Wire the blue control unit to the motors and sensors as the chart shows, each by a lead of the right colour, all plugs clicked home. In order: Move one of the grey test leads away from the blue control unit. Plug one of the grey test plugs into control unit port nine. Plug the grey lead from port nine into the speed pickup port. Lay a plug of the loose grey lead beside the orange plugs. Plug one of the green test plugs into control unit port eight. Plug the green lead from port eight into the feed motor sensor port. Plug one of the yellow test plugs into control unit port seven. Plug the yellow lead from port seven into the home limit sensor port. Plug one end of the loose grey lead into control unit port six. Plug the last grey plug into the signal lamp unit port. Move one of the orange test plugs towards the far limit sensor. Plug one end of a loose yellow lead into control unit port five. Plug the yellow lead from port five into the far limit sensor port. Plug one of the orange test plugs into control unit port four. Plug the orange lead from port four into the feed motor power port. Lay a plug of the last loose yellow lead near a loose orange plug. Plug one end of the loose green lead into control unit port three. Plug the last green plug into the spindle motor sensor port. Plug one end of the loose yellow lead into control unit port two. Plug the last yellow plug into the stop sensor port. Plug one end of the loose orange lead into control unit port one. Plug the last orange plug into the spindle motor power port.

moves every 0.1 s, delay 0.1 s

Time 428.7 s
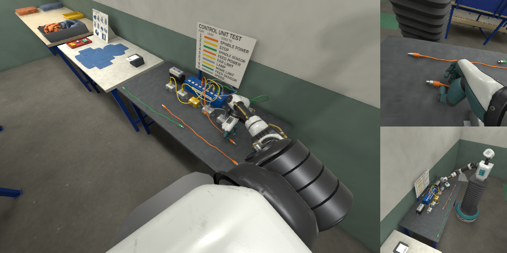C556 R566674350524591467413505451014t517527606i517567608m506544575r490540566l479539559e576605306 E467555

R503502493500498500500t500502500i500498499m500500499
R506506489500496500500t501506498i501494497m500500497r500500498l500500498
R507510489500496500500t500503499i500497499m500500499r499500500l499500500
R504511492t501507498i501494498m500500498r500500498l500500498
R501511496499499499500t500499501i500500501m500500501r500500501l500500501
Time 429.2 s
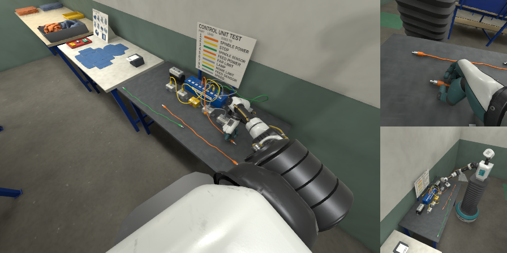C556 R569678347525591468415505447008t517531605i518563606m506543573r490540565l478539559e576607304 E467555

R500509498t500497502i499502502m500500502
R499507499r500500502
R500505499
Ri500501500
